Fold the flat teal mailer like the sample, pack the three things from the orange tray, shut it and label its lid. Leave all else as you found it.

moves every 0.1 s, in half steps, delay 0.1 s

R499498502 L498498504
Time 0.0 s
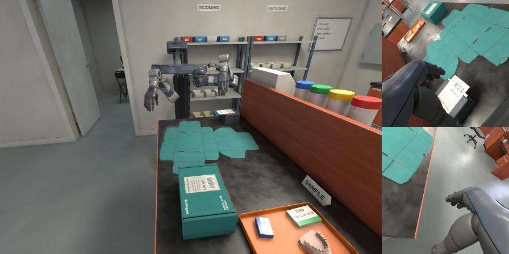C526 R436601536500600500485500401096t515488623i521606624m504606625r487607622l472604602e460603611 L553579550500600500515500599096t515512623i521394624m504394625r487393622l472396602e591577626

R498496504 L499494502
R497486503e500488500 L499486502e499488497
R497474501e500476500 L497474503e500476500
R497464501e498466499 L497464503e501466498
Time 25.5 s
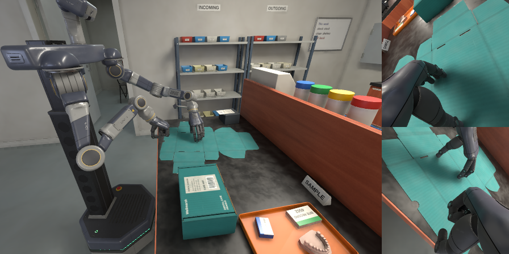C526 R461617448492600496592509537004t517524607i521542563m506544575r490540567l479539560e407597378 L505626475501600499474501597093t516506624i521402626m504395624r488400622l472401605e441575550

R504552500e473506493 L495534502
R504548500
R503542499
R503532499
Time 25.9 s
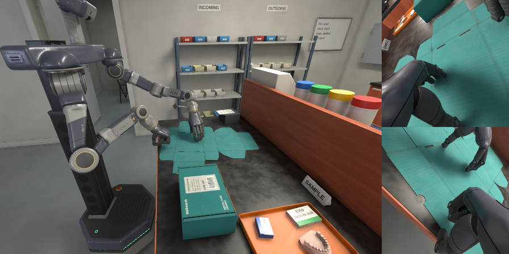C526 R461628448492600497593509536004t517524607i521542563m506544575r490540567l479539560e400599378 L505626475501600499474501597093t516506624i521402626m504395624r488400622l472401605e441575550

R502524501
R502514501
hold
hold
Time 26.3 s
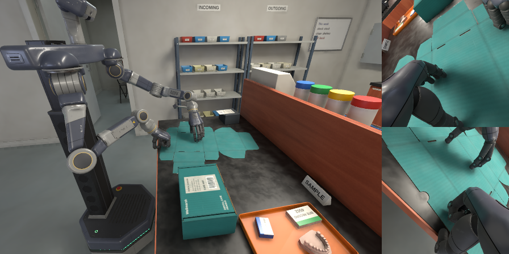C526 R461632448492600497593508537004t516523606i521542563m506544575r490540567l479539560e398599378 L505626475501600499474501597093t516506624i521402626m504395624r488400622l472401605e441575550

R507506499
R513504499
R518504499
R518504499
R512496498
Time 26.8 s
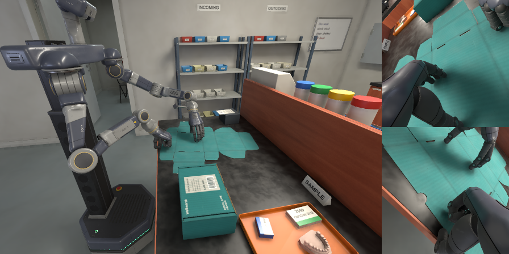C526 R463632448492600497593509537004t517523606i521542563m506544575r490540567l479539560e399599378 L505626475501600499474501597093t515506624i521402626m504395624r488400622l472401605e441575550

R505492498
R494494498
R486498498
R489506500
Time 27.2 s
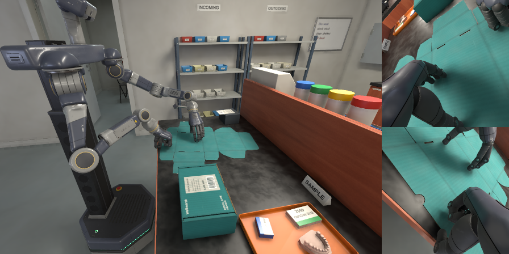C526 R463631448492600496593509536005t517523607i521542563m506544575r490540567l479539560e399599378 L505626475501600499474501597093t516506624i521402626m504395624r488400622l472401605e441575550

R500512500
R508510501
R513506499
R515506500
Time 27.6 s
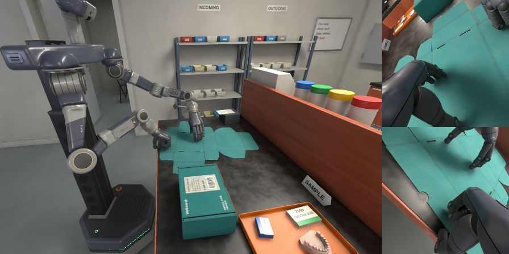C526 R462632448492600497593508536005t517523606i521542563m506544575r490540567l479539560e398599378 L505626475501600499474501597093t516506624i521402626m504395624r488400622l472401605e441575550

R515504500500500500500
R512496498502500494500
R508486497505500489500
R508482497506500485500
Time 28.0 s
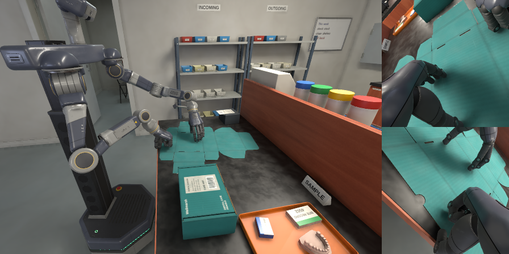C526 R464631448494600497593507537006t518522607i521542563m506544575r490540567l479539560e399599378 L505626475501600499474501597093t515506624i521402626m504395624r488400622l472401605e441575550

R508480497506500485500t499502499
R510474498508500482500
R513470499509500478500
R516470498510500476500
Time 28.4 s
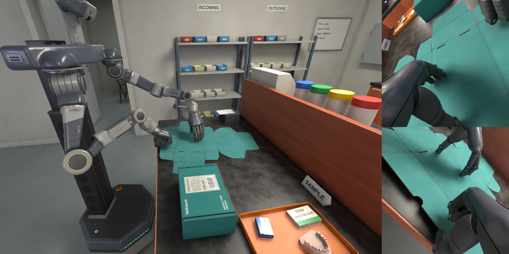C526 R465627448505600502593494537007t518521608i521542563m506544575r490540567l479539560e394599375 L505626475501600499474501597093t515506624i521402626m504395624r488400622l472401605e441575550

R518470499510500476500
R520470499511500474500
R522472498510500476500
R524474499508500480500
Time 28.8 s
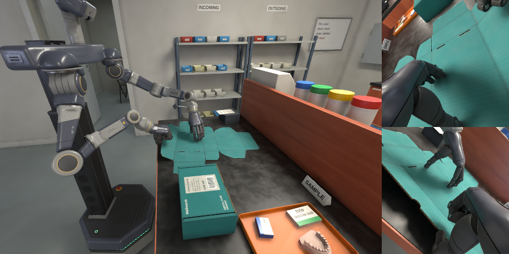C526 R467620448524597510590474536008t518520608i521542563m506544575r490540567l478539560e388597371 L505626475502600499474501596093t515506624i521402626m503395624r488400622l472401605e441575550

R528478501506500485500
R532480500504502491500
R539484501 Lt500488502
R550494499500500500500 L496534505
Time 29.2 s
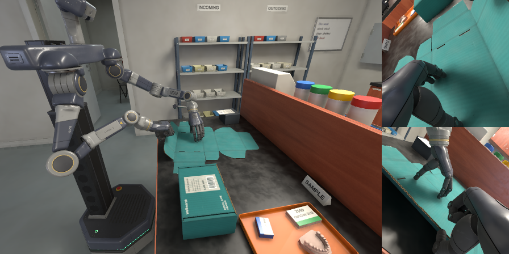C526 R472614448534593514586463534006t518522607i521542563m506544575r490540567l478539560e387596371 L505626475502600499474501596092t515506624i520402626m503396624r488400622l472401605e441575550

R561504499496500505500
R566508497492500514500
R565510499490500524500
R565514501490500524500
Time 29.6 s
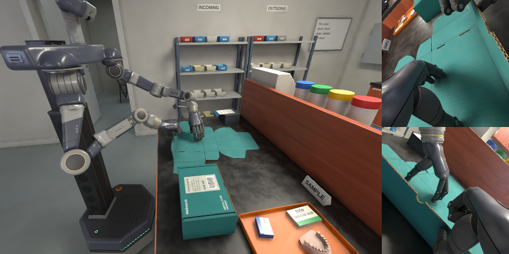C526 R483614448529595512588468535005t518522607i521542563m506544575r490540567l479539560e398598375 L505626475502600499474501596092t515506624i521402626m504396624r488400622l472401605e441575550

R563520500492500518500
R558528500
R548534498
R529524499
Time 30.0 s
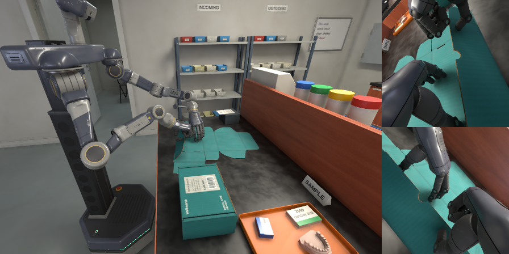C526 R495619448516599506592483536005t518522607i521542563m506544575r490540567l479539560e415592377 L505626475501600499474501596092t516506624i521402626m504396624r488400622l472401605e441575550

Lm501503501
R511512500500500500500 Lt500489502
hold
hold
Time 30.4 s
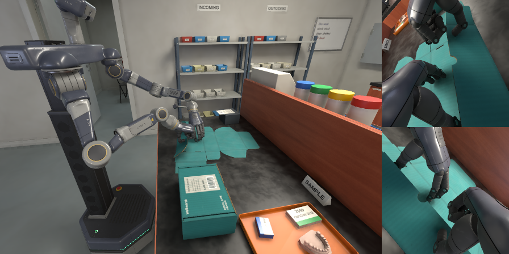C526 R497620448516598507592483536005t518522605i521542563m506544575r490540567l479539560e416592377 L505626475502600499473501596092t515506625i520402626m503396624r488400622l472401605e441575550

R480490501501500498500e484504491
R450470501502500494500e460514488 Lt500487502m501504502
R434472499507500483500e418534494
R432478498510500476500e391540503
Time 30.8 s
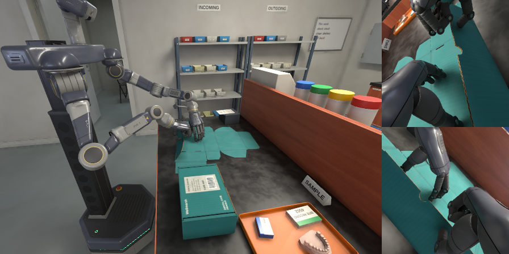C526 R491616448520598508591479536004t517523606i521542563m506544575r490540567l479539560e412593376 L505626475501600499473501596092t516506625i520402626m503396624r488400622l472401605e441575550

R438474498505500487500
R454468492498498504500 Li501505501
R491458475495488513500 Lt500486502m501504501
R528448459495476513500
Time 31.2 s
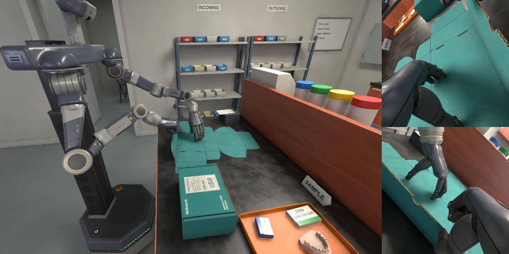C526 R479610446525596510589473537004t517524607i521542563m506544575r490540567l479539560e397598375 L505626475502600499473501596091t515506625i520403626m503396625r488400622l472401605e441575550

R552460452493468512500
R566480449493466512500
R573498450493466512500
R574510451494466510500
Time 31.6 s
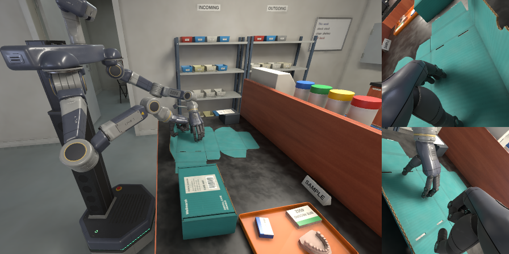C526 R491603435514599509580484558004t517524607i521542563m506544575r490540567l479539560e411582362 L505626475502600499473501596091t516506625i521403626m503396624r488400622l472401605e441575550

R574516451492468508500
R574520451492468508500
R577526456492472510500
R575536464490478509500
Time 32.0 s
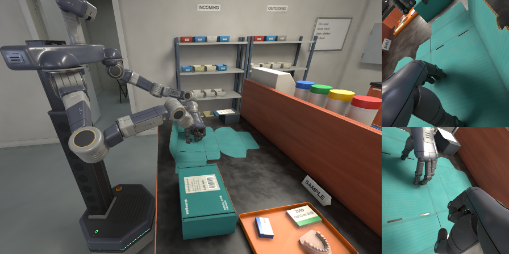C526 R507606424505600505564493577004t517524607i521542563m506544575r490540567l479539560e423571361 L505626475502600499473501596091t516506625i521403626m503396624r488400622l472401605e441575550

R573552476488484508500
R571566486488492508500
R565574490488496508500e561484566
R556578491489498506500e553486570
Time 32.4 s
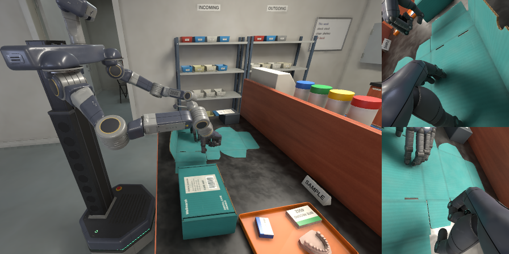C526 R523618419497600498556503583004t517524607i521542563m506544575r490540567l479539560e437566372 L505626475502600499473501596091t516506625i521403626m503396624r488400622l472401605e441575550

R533572494492500503500
R512560496496500500500
R502536496
hold
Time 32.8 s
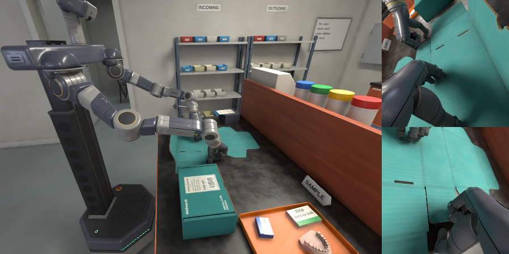C526 R528632418495600493555509583004t517524606i521542563m506544575r490540567l479539560e445566384 L505626475502600499474501596091t516506625i521403626m503396624r488400622l472401605e441575550

hold
R506506507500506500500
R511506515500510500500
R511506520500510500500
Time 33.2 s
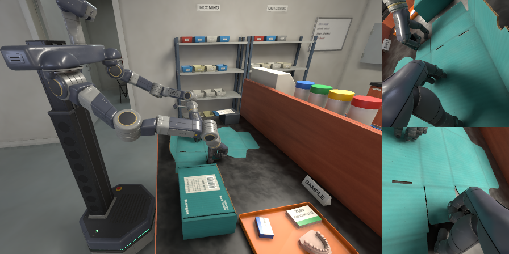C526 R529632419495600493557508582004t517524606i521542563m506544575r490540567l479539560e446566385 L505626475502600499473501596091t516506625i521403626m503396624r488400622l472401605e441575550

R512504518500508500500
R507498509500506500500
R505492504
R503494493
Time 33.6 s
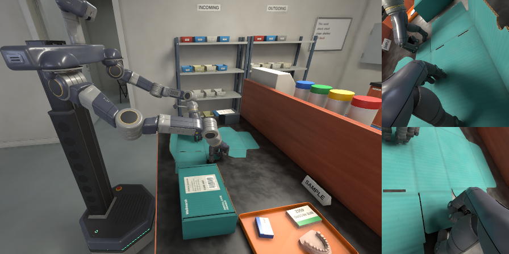C526 R531631421495600493561508579005t516523607i521542563m506544575r490540567l479539560e447566386 L505626475502600499473501596091t516506625i521403626m503396624r488400622l472401605e441575550

R502498484
R501506487
R499512497
R500512506
